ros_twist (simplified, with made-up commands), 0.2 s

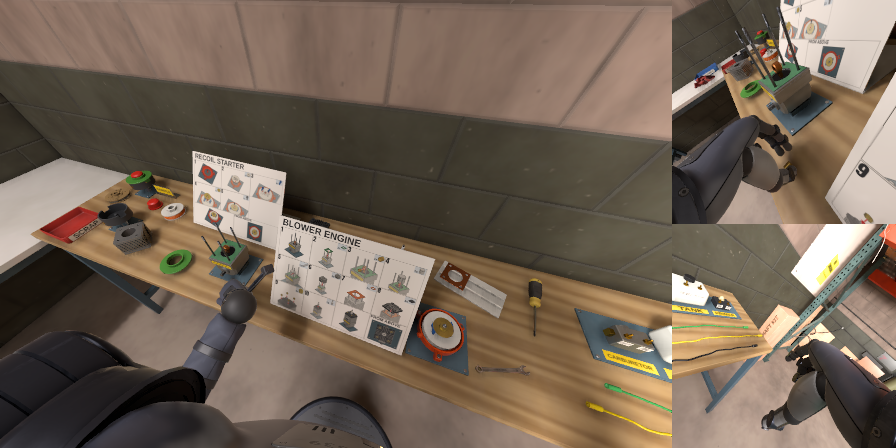R 69 -769 1056, 17 -29 -94, 47 -81 34, 62, tips 15 -6 124, 15 99 125, 6 44 74, -10 40 66, -22 40 59. L 362 377 885, 23 -2 -97, -31 -95 -5, 22, tips 15 -28 125, 23 -65 125, 6 -65 125, -10 -40 66, -22 -39 59. Base. Camera 127 22 1555, 66 19 -72, 27 -96 0

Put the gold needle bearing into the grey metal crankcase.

right_twist: {linear: {x: 0.000, y: 0.000, z: 0.000}, angular: {x: 0.00, y: 0.00, z: 0.00}}
right_gripper: {position: 0.062}
right_thumb: {thumb_x: 0.000, thumb_y: 0.000, thumb_z: 0.000}
right_index: {index_x: 0.000, index_y: 0.000, index_z: 0.000}
right_middle: {middle_x: 0.000, middle_y: 0.000, middle_z: 0.000}
right_ring: {ring_x: 0.000, ring_y: 0.000, ring_z: 0.000}
right_little: {little_x: 0.000, little_y: 0.000, little_z: 0.000}
left_twist: {linear: {x: 0.005, y: 0.001, z: -0.003}, angular: {x: 0.00, y: 0.00, z: 0.00}}
left_gripper: {position: 0.022}
left_thumb: {thumb_x: 0.000, thumb_y: 0.000, thumb_z: 0.000}
left_index: {index_x: 0.000, index_y: 0.000, index_z: 0.000}
left_middle: {middle_x: 0.000, middle_y: 0.000, middle_z: 0.000}
left_ring: {ring_x: 0.000, ring_y: 0.000, ring_z: 0.000}
left_little: {little_x: 0.000, little_y: 0.000, little_z: 0.000}
cmd_vel: {linear: {x: 0.000, y: 0.000}, angular: {z: 0.00}}
